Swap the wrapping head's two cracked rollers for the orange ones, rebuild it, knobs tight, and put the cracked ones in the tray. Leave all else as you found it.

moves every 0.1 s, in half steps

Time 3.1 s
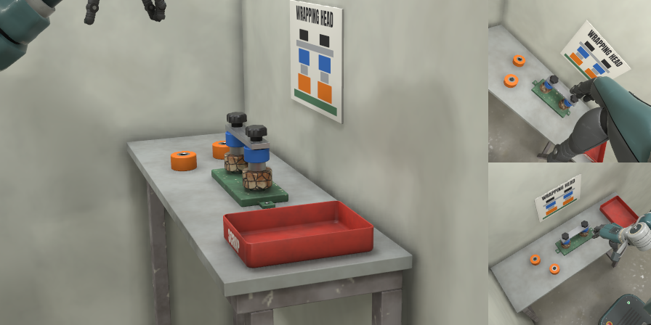C515 R446530605500600500589500546096t515488623i521606624m504606625r487607622l472604602e469487524

R496500501
R512504486500504500500
R534510462500510500500
R556516440500518500500
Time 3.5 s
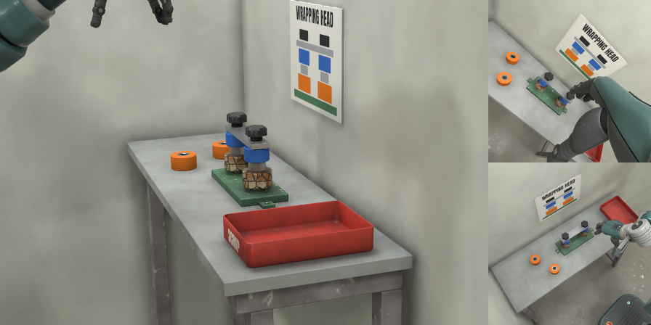C515 R451532600500600500591500542096t515488623i521606624m504606625r487607622l472604602e471488520

R569520427500522500500
R574522423499522498500
R575522421497522499500e504538410
R573522421498522501500e498540410
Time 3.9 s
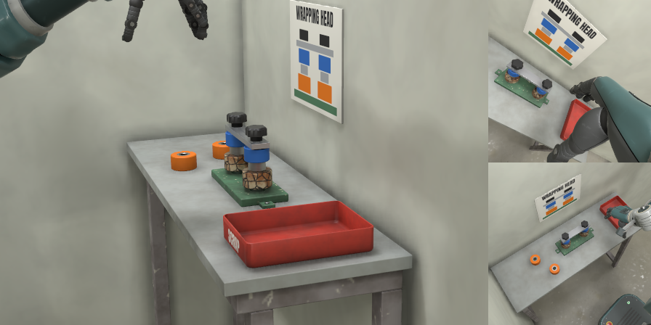C515 R468537583500600500596500526096t515488623i521606624m504606625r487607622l472604602e473496502

R573522421500522500500e492544412
R575522421499524498500
R576522423499524498500
R576522423499522498500
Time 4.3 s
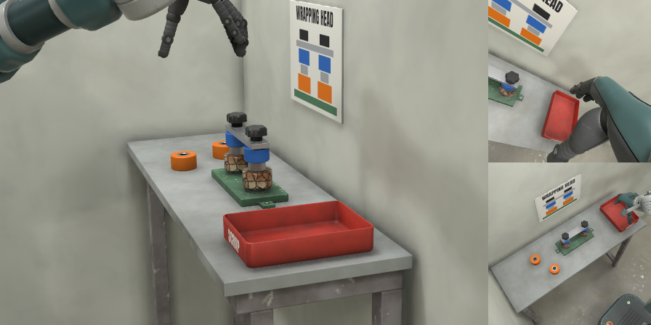C515 R484542566500600501600500510096t515488623i521606624m504606625r487607622l472604602e471506484

R575522421497522499500
R573520421498522501500
R574520423500524500500e473534444
R567520430499522498500
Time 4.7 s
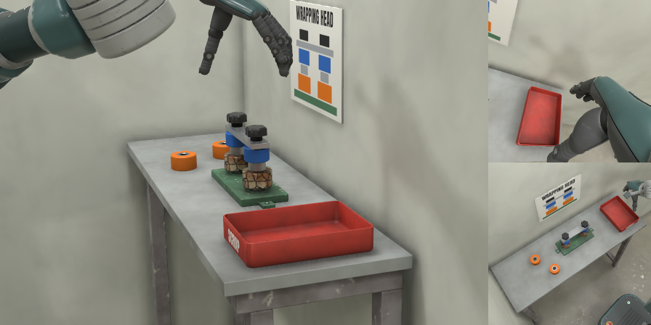C515 R501546549499600500600501493096t515488623i521606624m504606625r487607622l472604602e466515471

R555516442499516498500
R532510464499510498500
R512502486
hold
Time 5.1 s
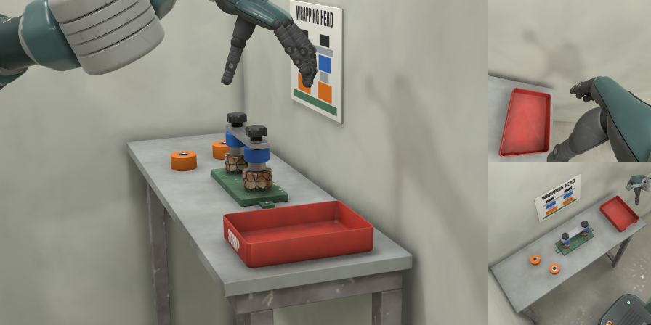C515 R507548542500600500599500487096t515488623i521606624m504606625r487607622l472604602e463519466

hold
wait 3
R495498504
hold
hold
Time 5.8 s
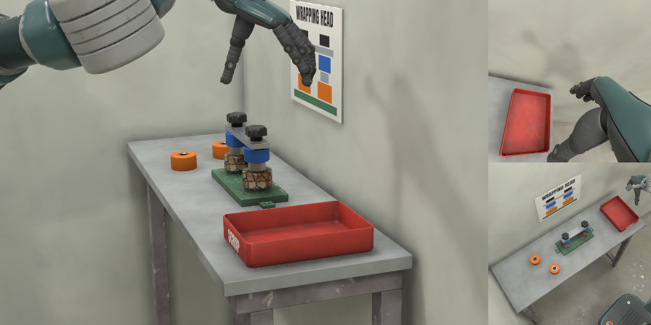C515 R507548543500600500599500487096t515488623i521606624m504606625r487607622l472604602e464519467

R496498501
hold
B500501500
B500507503
B501518507
B501532512
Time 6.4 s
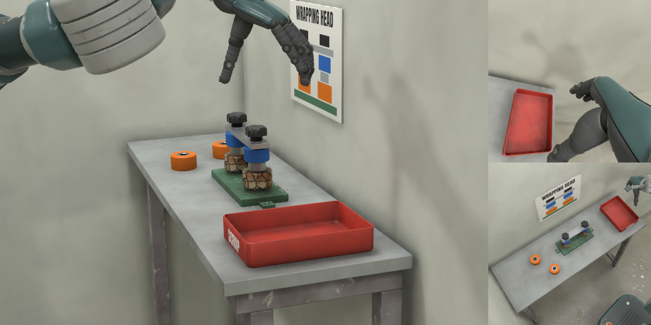C515 R506548546500600501599500488096t515488623i521606624m504606625r487607622l472604602e463519470

B502543516
B502553519
B502559522
B501564523
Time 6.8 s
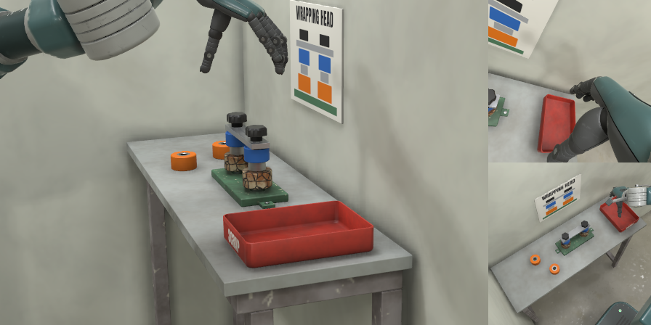C515 R496548573500600500600500493096t515488623i521606624m504606625r487607622l472604602e458518495

B501565524
B502565524
B502561523
B502556521
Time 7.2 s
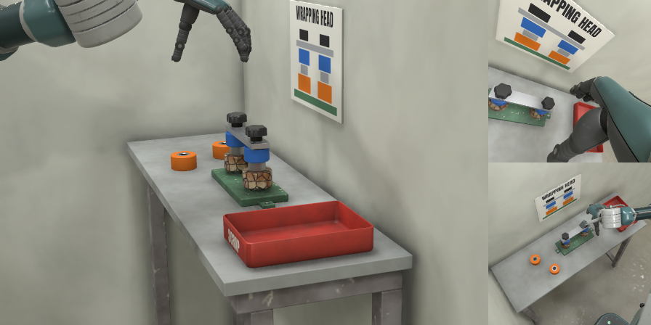C515 R482548607500600500600500500096t515488623i521606624m504606625r487607622l472604602e450519526

B501548518
B501538515
B501527510
B501515506
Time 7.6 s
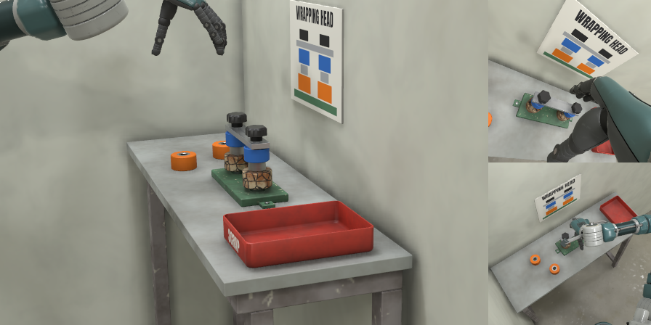C515 R472548628500600500600500505096t515488623i521606624m504606625r487607622l472604602e443519545

hold
hold
hold
hold
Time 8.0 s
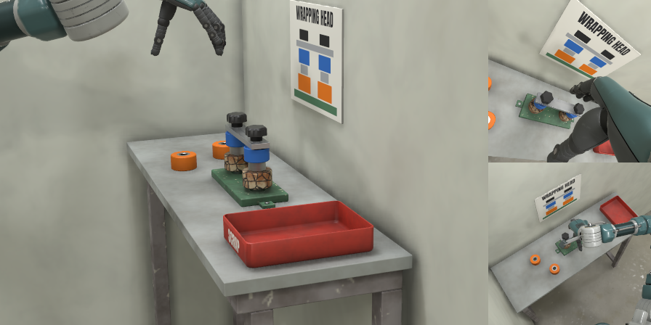C515 R472548628500600500600500505096t515488623i521606624m504606625r487607622l472604602e443519546

hold
hold
hold
hold
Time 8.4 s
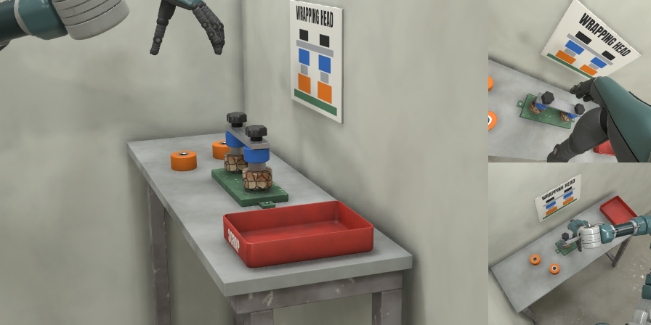C515 R471548629500600500600500505096t515488623i521606624m504606625r487607622l472604602e443519547

hold
Ri499500500m500495500r500499500
Ri497500500m500471496r500482501l500495503
Ri495500500m501446477r501452490l503467506
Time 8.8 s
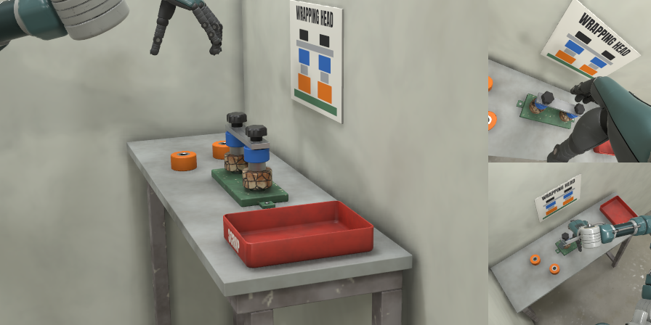C515 R471548629500600500600500505093t515488623i519606624m504587624r488595623l472601604e443519547

Ri495500500m502447460r502438461l507440489
Rm502469455r502456449l507442460
Rm501490471r501482461l502470455
Rr501498480l500494469
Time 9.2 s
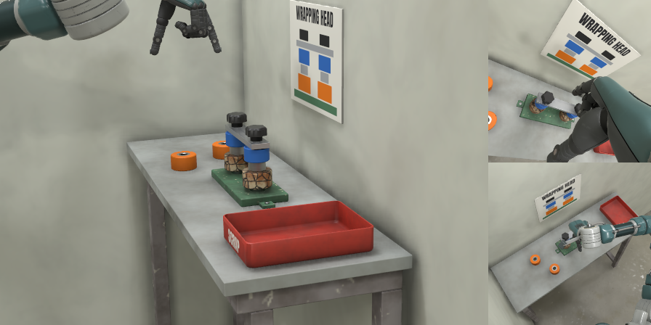C515 R471548629500600500600500505072t515488623i515605624m506544576r489540572l478538567e443519547

Rl501502489
Rr500500495l501500496
R501504502t500503501i500491502r500500498l501500498
R516522505500506500500t500509502i500486502l500500499
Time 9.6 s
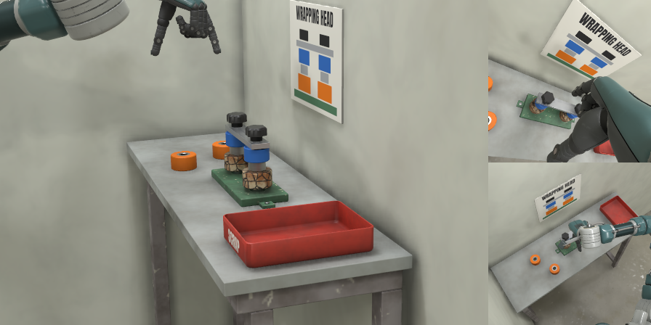C515 R472549630500600500600500505068t515489623i515600625m506544575r490540566l479539560e443519547

R533542510500514500500t500511501i500484501
R549558514500518500500t500511500i500488500
R557568513499520498500t500510500i500489500
R559572514499522498500t500511500i500489500
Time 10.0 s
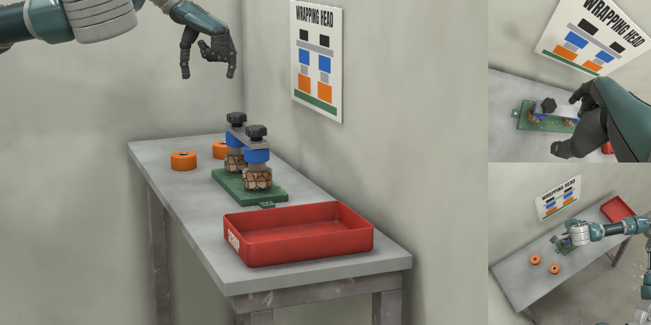C515 R483562632500600500600500491045t515503625i515583626m506544575r490540566l479539560e446521551

R555570514500520500500t500513500i500495500
R549560514500518500500t500511500i500496500e514508531
R539546508499514498500t500503500i500494499m500500499
R519524506501508497500t501515498i502479496m500500497r500500498l500501498
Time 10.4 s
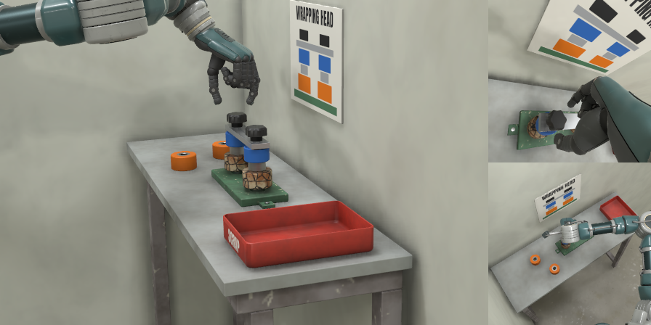C515 R493574635500600499598500479030t515514625i515575625m506544574r490540566l478539560e449524558

Rt500502500i499500500m500499500r500501500l501500500
Rt500511498i500494499m500500499r500500499l501500499
Rt499495501i499511502m500500501r500500501l500500501
R498498501m500500501
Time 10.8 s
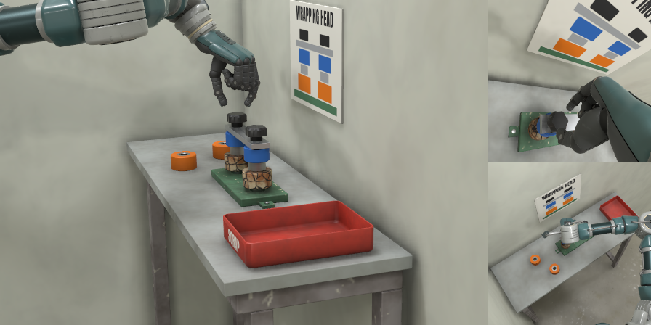C515 R494574635500600500598500479022t515521624i515573625m506544573r490540566l479539559e449524558

R498508501
R498524501t500502500i500499500
R498532501t500507500i500494500
R498532501
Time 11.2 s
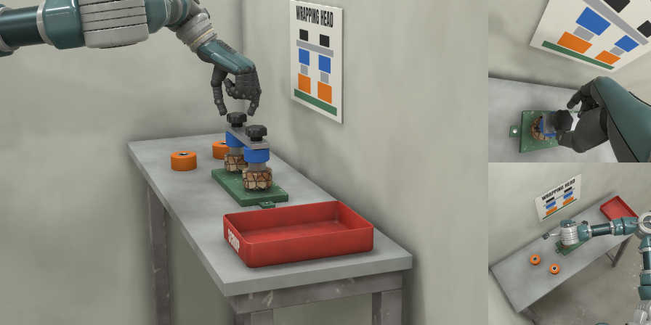C515 R494579635500600500598500479022t515521625i515573626m506543574r490540566l478539560e449526559

R496520501t500506500i500494500
R496508499t500501500i499494500
Ri499494500
Rt501509498i501491498m500500499l501500499
Rt502523493i503479493m500500497r500500497l501500498
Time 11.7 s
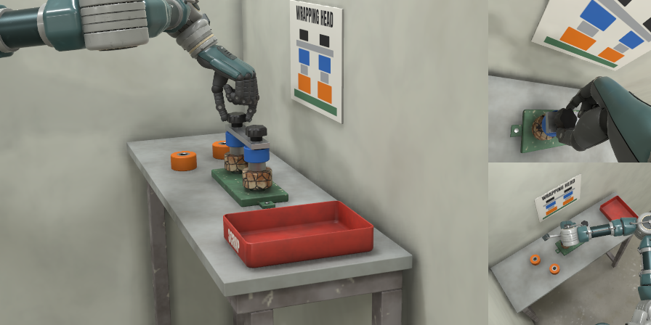C515 R494581635500600500598500479017t515524625i515568626m506543574r490540566l479539559e450527559

Rt504535487i506468487l501500497
Rt503535486i505467486m500500497r500500497
R496498501500468500500t503536486i506466485m500500497r500500497l501500497
R498498501500424500500m500500497r500500497
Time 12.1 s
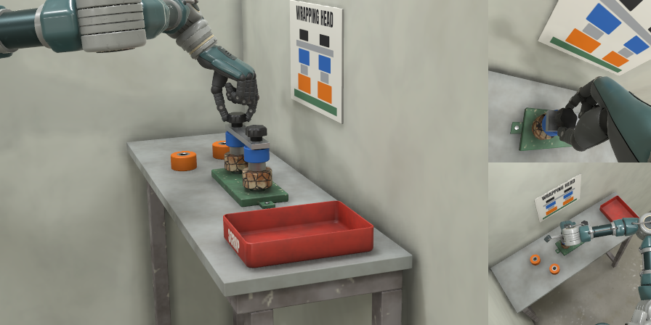C515 R494581635500600500600500495015t514526624i517568626m506543570r490540562l479539556e449527556

R498498501500398500500m500500497r500500497l500500498e468516426
R498498501500398500500t506535486m500500497r500500497l500500498
R498500501502404499500
R498500501502410499500m500500497r500501497l500501498
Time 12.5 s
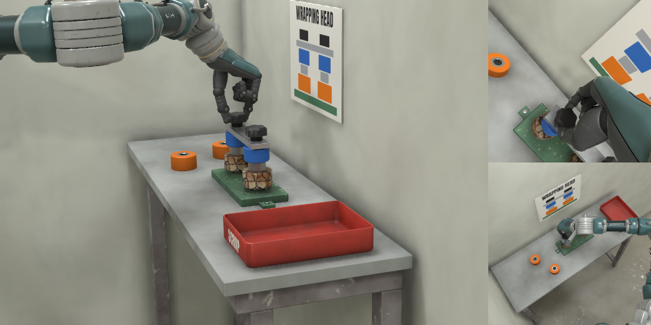C515 R494581635500600500578500562015t514526624i517567625m506543566r490540559l479540553e443530544

R498500501502414499500t505533488i503470488
R498500501501416502500t502515496i501486496m500500499r500500499
R498500501500416500500t499500500i502500500m500500502r500499502l500499501e509502516
R496498501502420499500t498499500i502501500m500500502
